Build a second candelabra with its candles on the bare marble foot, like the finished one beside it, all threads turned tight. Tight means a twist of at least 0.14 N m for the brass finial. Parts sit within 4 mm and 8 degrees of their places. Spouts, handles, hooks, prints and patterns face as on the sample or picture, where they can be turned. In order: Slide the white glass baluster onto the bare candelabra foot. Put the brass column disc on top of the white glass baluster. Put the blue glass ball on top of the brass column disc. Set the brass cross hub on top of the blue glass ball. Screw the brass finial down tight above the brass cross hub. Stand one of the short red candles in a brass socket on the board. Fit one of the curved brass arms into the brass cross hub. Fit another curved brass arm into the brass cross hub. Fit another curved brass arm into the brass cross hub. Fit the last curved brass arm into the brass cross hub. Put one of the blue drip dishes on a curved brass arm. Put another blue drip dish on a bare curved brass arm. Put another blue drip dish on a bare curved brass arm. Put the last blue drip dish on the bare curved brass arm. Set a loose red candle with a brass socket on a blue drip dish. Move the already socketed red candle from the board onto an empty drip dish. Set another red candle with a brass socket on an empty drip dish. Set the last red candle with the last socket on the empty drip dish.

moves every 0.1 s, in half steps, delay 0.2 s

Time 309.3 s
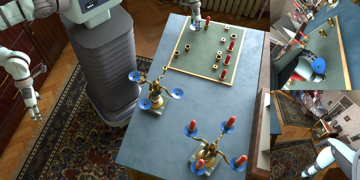C560 R389728365500600499517499401081t512492604i517586605m504587605e323686429 L572797530501600500466501594053t513493604i520428605m505429605e508736592

L475456410
L473458408498500502500e528510477
L473460410e530516469
L473462410e535516461
L471462410498502502500e538516456
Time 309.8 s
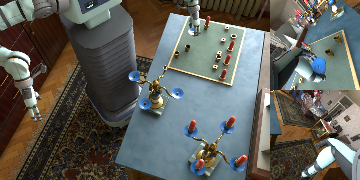C560 R389728365500600499517499401081t512492604i517586605m504587605e323686429 L565785506501600499467501594053t513493604i520428605m505429605e515738587

L469460411e539518452
L465460411
L462460414
L458460415498502502500
L454460417496502501500e533516429
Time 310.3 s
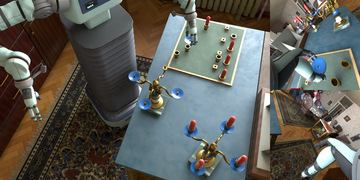C560 R389728365500600499517499401081t512492604i517586605m504587605e323686429 L555773481500600498467502595053t513493604i520428605m505429605e526743573

L451458420e528518422
L448458424e529512418
L446460426e527508413
L442460427498502502500e522506408
L439460429e517504403
